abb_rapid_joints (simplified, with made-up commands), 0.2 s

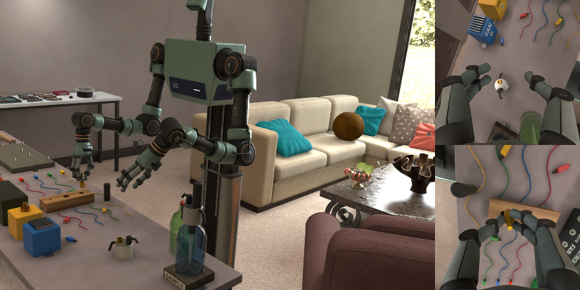R joints 9 -1 96 5 -101 -15, 482 -206 114, 7 11 -99, 96 27 10, 7, tips 0 -12 145, 12 12 147, -12 13 147. L joints 6 15 111 38 -88 26, 522 203 218, 39 -41 -82, -90 -33 -27, 57, tips 0 38 145, 12 -37 146, -12 -37 146. Torso joints 917. Base. Camera 1235 1315 720, -68 -68 -26, -72 69 7
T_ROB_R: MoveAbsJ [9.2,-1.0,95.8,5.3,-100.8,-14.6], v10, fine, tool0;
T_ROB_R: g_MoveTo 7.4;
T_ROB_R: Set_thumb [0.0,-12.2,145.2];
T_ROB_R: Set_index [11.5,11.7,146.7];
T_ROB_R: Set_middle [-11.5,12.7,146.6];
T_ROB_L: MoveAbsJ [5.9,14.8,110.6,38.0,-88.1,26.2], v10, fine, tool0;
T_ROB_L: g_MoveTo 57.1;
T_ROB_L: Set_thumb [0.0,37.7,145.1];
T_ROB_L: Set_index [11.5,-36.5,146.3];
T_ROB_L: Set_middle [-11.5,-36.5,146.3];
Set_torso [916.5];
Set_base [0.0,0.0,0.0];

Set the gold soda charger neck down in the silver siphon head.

T_ROB_R: MoveAbsJ [7.3,2.3,102.1,21.4,-99.3,-13.5], v400, fine, tool0;
T_ROB_R: g_MoveTo 0.0;
T_ROB_R: Set_thumb [0.0,-2.2,141.2];
T_ROB_R: Set_index [11.5,4.0,144.0];
T_ROB_R: Set_middle [-11.5,4.8,143.2];
T_ROB_L: MoveAbsJ [12.3,13.2,100.4,53.0,-92.4,26.1], v300, fine, tool0;
T_ROB_L: g_MoveTo 57.6;
T_ROB_L: Set_thumb [0.0,38.0,145.1];
T_ROB_L: Set_index [11.5,-37.0,146.3];
T_ROB_L: Set_middle [-11.5,-36.7,146.3];
Set_base [0.0,-0.2,0.0];
